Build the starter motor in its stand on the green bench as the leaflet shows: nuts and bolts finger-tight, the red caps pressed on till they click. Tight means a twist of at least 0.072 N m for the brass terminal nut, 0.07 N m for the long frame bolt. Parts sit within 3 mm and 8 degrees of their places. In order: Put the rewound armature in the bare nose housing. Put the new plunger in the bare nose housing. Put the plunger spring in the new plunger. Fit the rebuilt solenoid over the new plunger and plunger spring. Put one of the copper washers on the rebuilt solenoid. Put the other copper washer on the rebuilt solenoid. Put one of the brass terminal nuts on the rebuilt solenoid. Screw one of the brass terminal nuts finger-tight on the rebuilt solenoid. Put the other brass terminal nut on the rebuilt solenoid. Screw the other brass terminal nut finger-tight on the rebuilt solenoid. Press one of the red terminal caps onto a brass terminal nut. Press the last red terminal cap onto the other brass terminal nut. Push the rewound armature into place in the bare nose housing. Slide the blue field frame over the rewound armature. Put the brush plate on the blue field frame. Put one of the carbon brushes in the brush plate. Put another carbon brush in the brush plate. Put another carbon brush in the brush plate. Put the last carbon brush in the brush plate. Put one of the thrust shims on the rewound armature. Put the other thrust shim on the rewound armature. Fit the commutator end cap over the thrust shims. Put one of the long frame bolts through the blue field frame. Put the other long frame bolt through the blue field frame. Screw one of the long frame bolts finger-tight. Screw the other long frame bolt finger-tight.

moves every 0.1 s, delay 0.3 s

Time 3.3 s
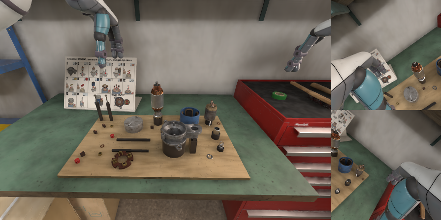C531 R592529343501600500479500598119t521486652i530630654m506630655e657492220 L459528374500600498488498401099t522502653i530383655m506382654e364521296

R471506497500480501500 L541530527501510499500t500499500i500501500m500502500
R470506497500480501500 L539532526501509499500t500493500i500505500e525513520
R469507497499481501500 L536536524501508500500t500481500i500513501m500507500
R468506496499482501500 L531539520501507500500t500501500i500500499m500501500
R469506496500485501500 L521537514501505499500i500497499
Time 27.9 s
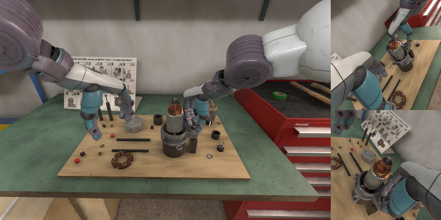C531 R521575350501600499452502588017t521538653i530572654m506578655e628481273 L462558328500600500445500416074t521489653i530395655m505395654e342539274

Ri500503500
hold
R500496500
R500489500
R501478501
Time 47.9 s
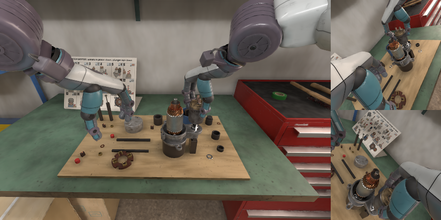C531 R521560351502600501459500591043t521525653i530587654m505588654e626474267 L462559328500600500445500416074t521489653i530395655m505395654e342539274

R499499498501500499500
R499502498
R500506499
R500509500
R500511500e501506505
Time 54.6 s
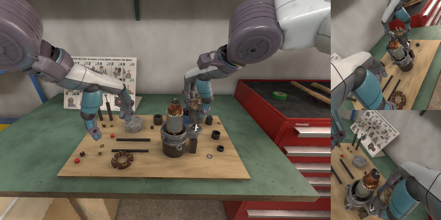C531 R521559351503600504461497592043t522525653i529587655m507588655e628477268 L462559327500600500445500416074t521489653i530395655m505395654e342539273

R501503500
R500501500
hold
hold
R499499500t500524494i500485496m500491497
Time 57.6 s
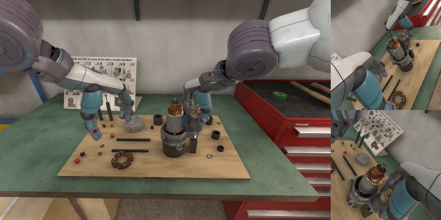C531 R521567351502600504458497591043t521525653i530587655m507588655e629480271 L462559327500600500445500416074t521489653i530395655m505395654e342539273

Rt500506499i500496499m500498499
Rt500499500i500501500m500501500
hold
Ri500501500m500501500
Rt500499500m500501500
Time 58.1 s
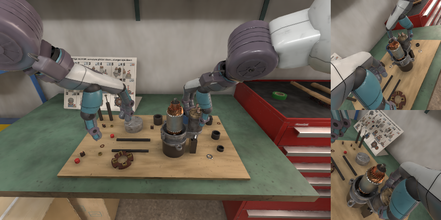C531 R521568351502600504458497591046t521523653i530588655m506590655e629480271 L462559328500600500445500416074t521489653i530395655m505395654e342539274

Rt500498500i500503500m500503500
Rt500494500i500509500m500507500
Rt500492500i500511500m500509500
Rt500494500
Rt500498500
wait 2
R500496500
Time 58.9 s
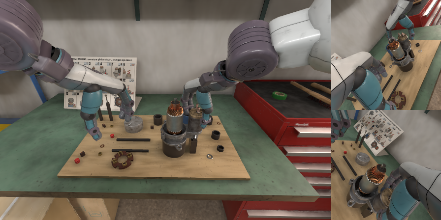C531 R521567351502600504458497591065t521515653i530601655m506600655e629480271 L462559328500600500445500416074t521489653i530395655m505395654e342539274

R500490501
R500481501e502497495
R500475500
R500472500
R499474500
R499483500
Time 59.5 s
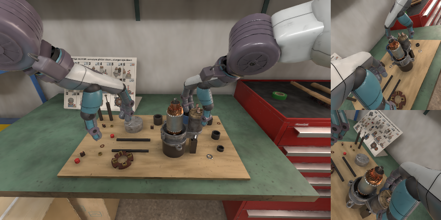C531 R521562351502600505458497591065t521515653i530601655m506600655e629479269 L462559328500600500445500416074t521489653i530395655m505395654e342539273

hold
hold
hold
hold
hold
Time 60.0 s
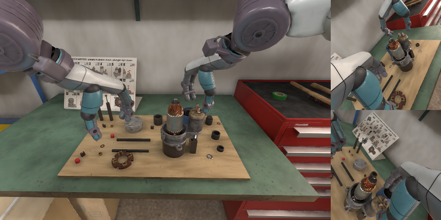C531 R521554351502600505458497591065t521515653i530601655m506600655e629476267 L462559328500600500445500416074t521489653i530395655m505395654e342539274

Rt500497501i499504501m500495498
Rt500488501i496514501m500474485
Rt500479500i494522499m501459462
Rt500478499i493521498m502464452
Rt500482498i495514498m502482457
Ri498507498
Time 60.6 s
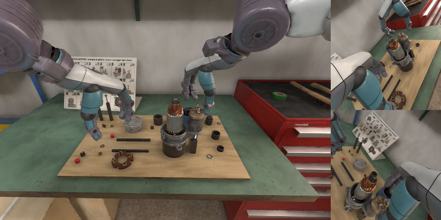C531 R521554351502600504458497591070t521504654i526615656m506572637e629476267 L462559328500600500445500416074t521489653i530395655m505395654e342539274

Rm500499490
hold
hold
hold
hold
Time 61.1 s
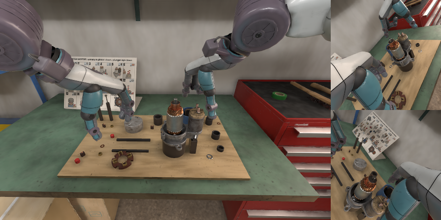C531 R521554351502600504458497591084t521486652i522626654m508554594e629476267 L462559328500600500445500416074t521489653i530395655m505395654e342539274

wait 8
R507500507t500508502i499497501
R515502516500499501500t500511502i499494501
R524511525499499501500t500513501i500491500
R530520531499498501500t500512500i500491500
R532526534499497501500t500510500i500493499
R532527534499496501500t500510500i500493499e513528508
R532527534499496501500t500509499i500492500e512529509
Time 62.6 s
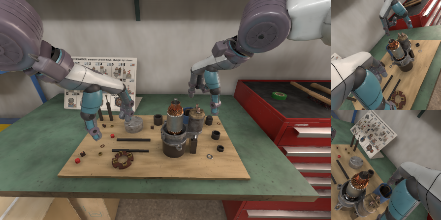C531 R529558360501600503456498590064t522501653i522615655m508554594e633482268 L462559328500600500445500416074t521489653i530395655m505395654e342539274

R532528533499497501500t501510492i500491495
R532528534499497501500t502510486i501490490
R531529533499496501500t502509484i502490485
R531529533499496501500t501506487i502491485
R530532531499497501500t500506493i502491491
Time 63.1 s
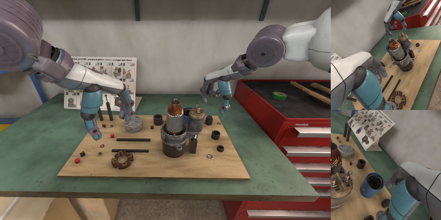C531 R546572377499600501450499587039t523518646i522600650m508554594e637495273 L462559328500600500445500416074t521489653i530395655m505395654e342539274

R527535529499498501500t500508497i502491496
R523537524500498501500t500510499
R515535516500498500500i501495500
R508530507i500496500
R502517502t501500500i500497500
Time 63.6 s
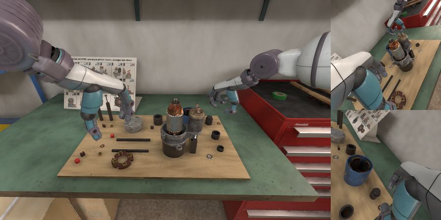C531 R560588392497600498445500584020t524530633i525586635m508554594e638508279 L462559328500600500445500416074t521489653i530395655m505395654e342539274

Rt501500500
hold
Rt500501499i501497499m500500498
R500502500t499501500i500499500m500500499
R500510500t500501500i500498500
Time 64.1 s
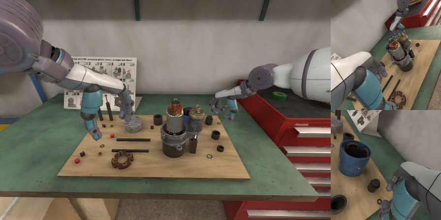C531 R562596394498600498445500583014t525534633i526582635m508554593e638512281 L462559328500600500445500416074t521489653i530395655m505395654e342539274

R499519500500500501500i500501500
R499523500t500501500i500501500
R500521500
R500515500
R500510500
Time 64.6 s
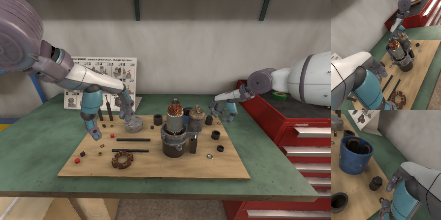C531 R562602394497600498445500583012t524535633i526581635m508554592e638515283 L462559328500600500445500416074t521489653i530395655m505395654e342539274

R500504500
hold
hold
Rt500501500i500499501
Rt500504500i500496501
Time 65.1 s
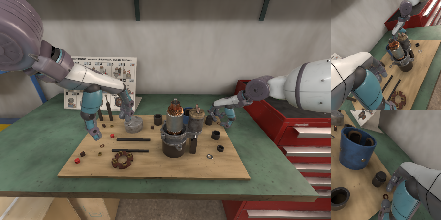C531 R562607394497600498445500583012t524535633i526581635m508554592e638516283 L462559328500600500445500416074t521489653i530395655m505395654e342539274

hold
Rt500504500i500495500
Ri501495500
Ri501495500
Rt500502500i501496501
Rt500503500i500496501
Rt500503500i500496500
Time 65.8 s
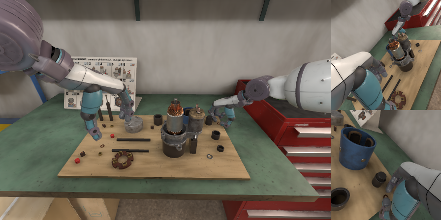C531 R561607394496600498445499583005t524540633i527576635m508554592e638516283 L462559328500600500445500416074t521489653i530395655m505395654e342539274

Rt500504500i500495500
Rt500499500i500499500
Rt500501499i500498499m500500499
Rt500504498i501496498m501500496
hold
